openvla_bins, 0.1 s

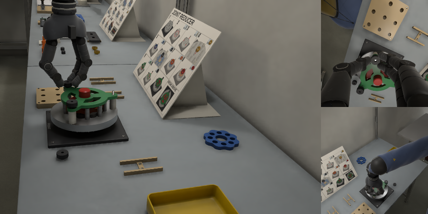R -257 -77 932, -8 91 41, 78 -20 60, 17, tips 0 -20 177, 15 19 179, -15 19 178. Base. Camera 450, 8 -91 -41

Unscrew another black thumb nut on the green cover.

128 127 128 131 96 114 2 128 128 128 128 128 128 128 128 128 128 128 128
